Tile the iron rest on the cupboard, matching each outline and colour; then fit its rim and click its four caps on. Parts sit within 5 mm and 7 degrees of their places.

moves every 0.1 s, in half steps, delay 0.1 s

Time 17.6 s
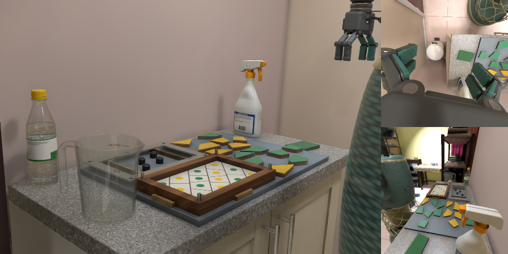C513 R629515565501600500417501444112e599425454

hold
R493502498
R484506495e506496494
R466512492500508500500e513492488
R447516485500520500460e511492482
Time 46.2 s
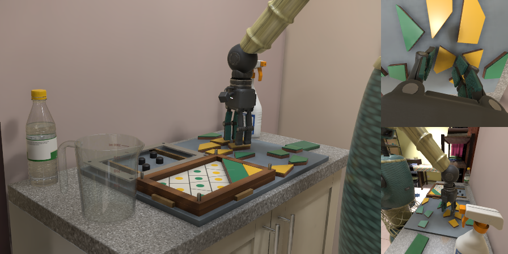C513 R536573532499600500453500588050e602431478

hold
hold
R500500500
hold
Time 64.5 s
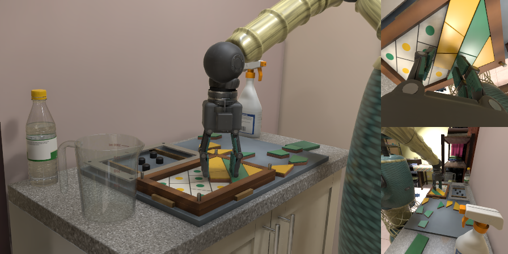C513 R518571457500600500600500508051e606461521

R500498500
R500488500
R499478504500504500500
R499472523500516500500
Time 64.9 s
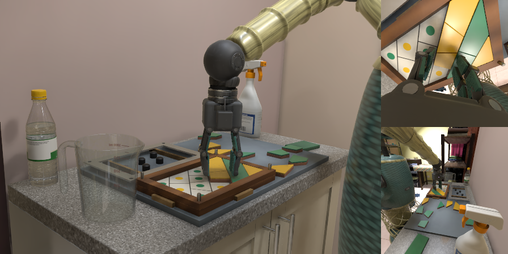C513 R518570457500600500600500507051e607461521

R499472551500528500500e538490507
R498482580500532500500e545500517
R498494599500534500500e545506523
R498500606502536499500e543510524
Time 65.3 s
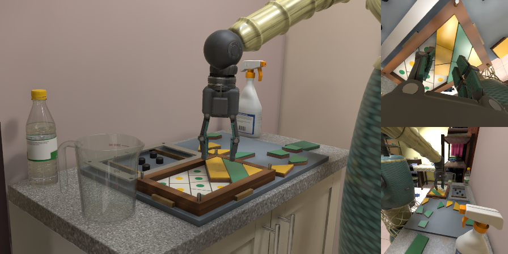C513 R518565470500600500599500487051e614459522

R498500606502536499500
R498502606502534499500
R498502606500534500500
R497506602500534500500e526514517
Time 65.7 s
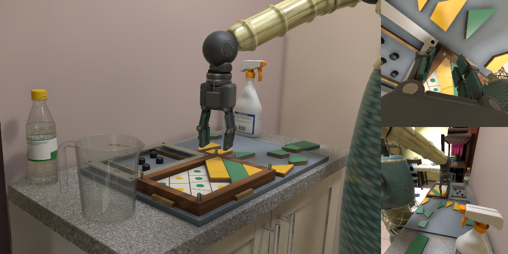C513 R518565493500600500592500461051e623462527

R496510594502534499500e517514515
R498524561502532499500e502508508
R498532528502530499500e491500499
R498524507502518499500e491498497
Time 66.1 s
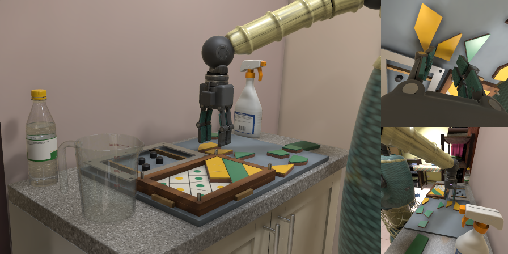C513 R517569510500600499579499439051e627464530

R500510500502508499500e495498497
hold
hold
hold
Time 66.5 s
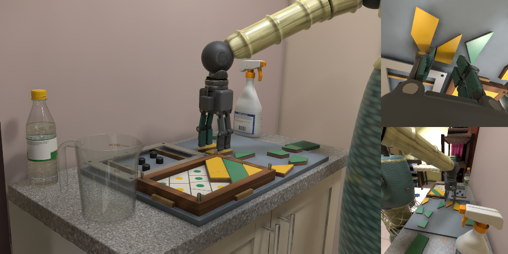C513 R517571511500600500575500434051e626464530

hold
hold
R500510500
R498522501
R498524501
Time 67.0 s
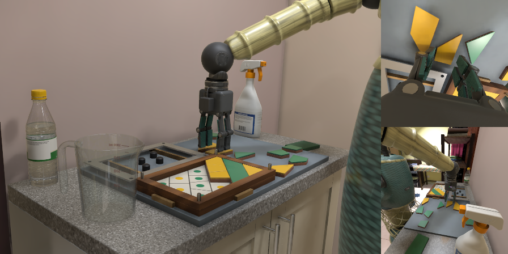C513 R517573511500600500576500435051e625465530

R500516500500500500485
R501508497
hold
hold
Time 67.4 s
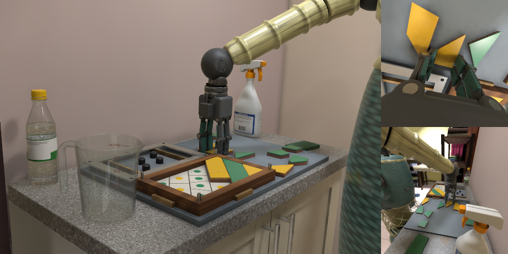C513 R517576511500600500576500435043e624466531

R500498500
R500488500
R499476498500502500490
R499458490500516500500e510478484
R499444477500532500500e508464472
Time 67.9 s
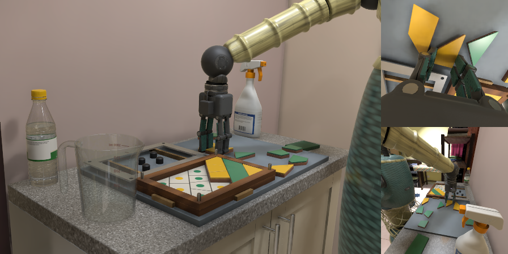C513 R517572510500600500574500433043e625463529

R499450458502550499500e499448456
R500466441502566499500e486440444
R500482433499572498500
R499492431497574499500
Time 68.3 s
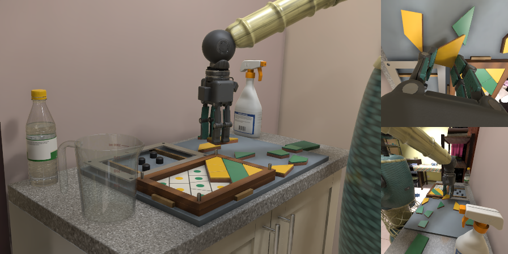C513 R517563502500600501547501412043e625454521

R499496431500574500500
R501498430500574500500e471444421
R500496429499574498500e473450421
R502498432499572498500e470452413
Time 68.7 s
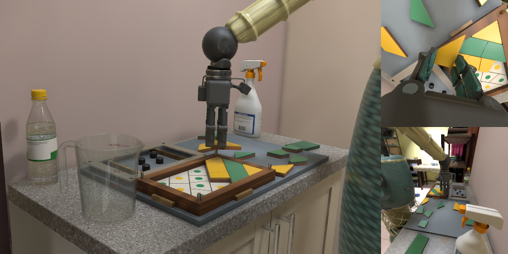C513 R517563487500600500493500400043e618441504

R499498431500572500500e472454406
R500498429500574500500
R501498430500574500500
R502498432497572499500
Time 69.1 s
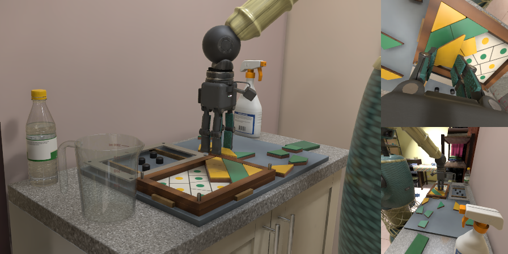C513 R517562472500600501440500420043e611430483

R501498430497572499500
R499500431500572500500e479476402
R500508433500564500500e481488435
R501518443498550501500e481500473
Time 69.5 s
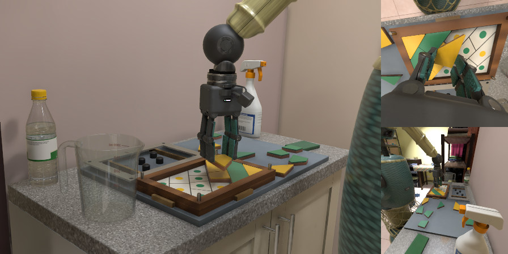C513 R517563456500600500407500463043e606423459

R500526468498536501500e482508502
R500528487498522501500e480510509
R501524497500510500500e483510512
R500520500e487510519
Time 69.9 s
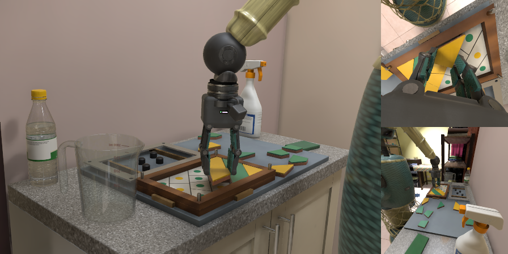C513 R518568448500600500400500491043e602424456

R501512502e492508521
R501506502e498506520
Re500504513
hold
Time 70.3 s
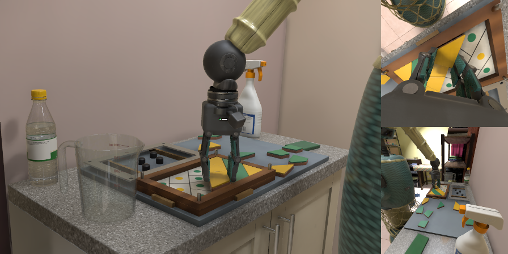C513 R518571449500600500400500493043e600426460

hold
R504500501
R509500503
R508500504
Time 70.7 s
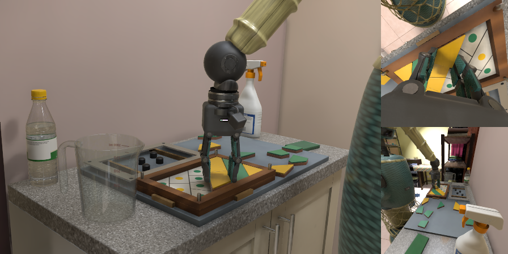C513 R518571449500600500400500493043e600426460

R503500501500500500510
R500502500499500498508
hold
hold
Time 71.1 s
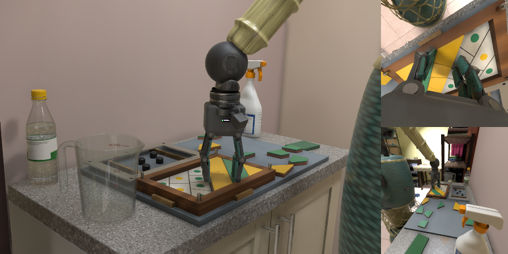C513 R519571449500600500400500493051e601426461

R500498500
R500488500
R503478503
R520472517500506500500
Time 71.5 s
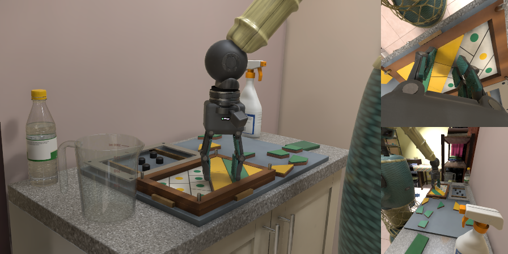C513 R519570449500600500400500493051e601426461

R538472534500514500500
R557482555500518500500
R572494569500516500500e569488524
R578500574500516500500e569490531
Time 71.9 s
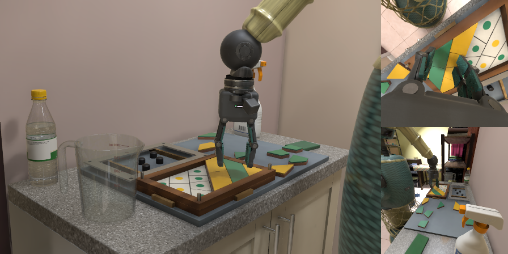C513 R529565458500600500400500503051e612422462

R578500574500516500500e566490523
R578500574500516500500e567492519
R577502572502516499500e564496517
R579502576501516497500
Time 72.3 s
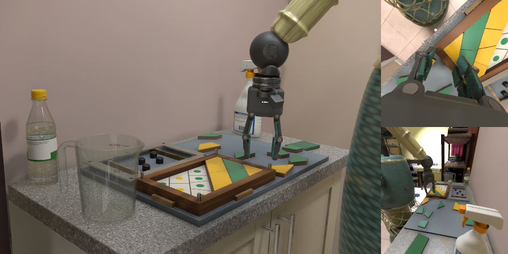C513 R546565475499600499401499515051e627420468

R576500574501516497500
R576500574501516497500
R578500574502518499500e564502511
R576504573502518499500e559504513
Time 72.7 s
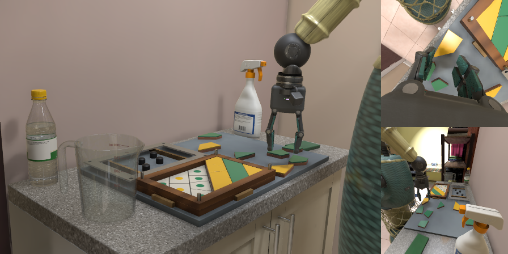C513 R563565491499600499404500527051e642420472

R570512568501516497500e541504510
R546522544501514497500e506502505
R519530521503514497500e477500501
R504524507503510497500e472500498
